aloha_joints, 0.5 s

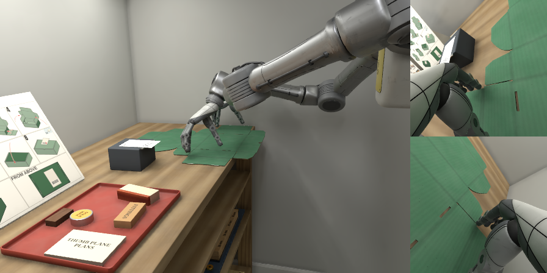R joints 30 37 -19 87 25 -72 5, 728 -420 884, 0 -28 -96, 98 21 -6, 102, tips 9 -10 133, 25 104 137, 6 113 135, -11 113 131. L joints 69 0 -72 59 38 -109 105, 667 -53 886, -23 16 -96, -72 -69 5, 101, tips 9 10 133, 26 -103 137, 7 -111 136, -11 -113 131. Torso joints 777. Base. Camera 125 950 1226, 45 -85 -26, -89 -46 -4
[1.196, -0.002, -1.248, 1.026, 0.668, -1.900, 1.839, 0.97, 0.009, 0.010, 0.133, 0.026, -0.103, 0.137, 0.007, -0.111, 0.136, -0.011, -0.113, 0.131, 0.530, 0.649, -0.332, 1.512, 0.443, -1.258, 0.094, 0.99, 0.009, -0.010, 0.133, 0.025, 0.104, 0.137, 0.006, 0.113, 0.135, -0.011, 0.113, 0.131, 0.777, 0.000, 0.000, 0.000]

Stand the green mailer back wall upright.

[1.168, 0.292, -1.206, 1.498, 0.806, -1.804, 2.328, 1.00, 0.009, 0.010, 0.133, 0.025, -0.112, 0.135, 0.007, -0.112, 0.136, -0.011, -0.113, 0.131, 0.370, 0.709, -0.294, 1.874, 0.813, -1.310, -0.137, 1.00, 0.009, -0.010, 0.133, 0.025, 0.112, 0.135, 0.006, 0.113, 0.135, -0.011, 0.113, 0.131, 0.778, 0.000, 0.000, 0.000]
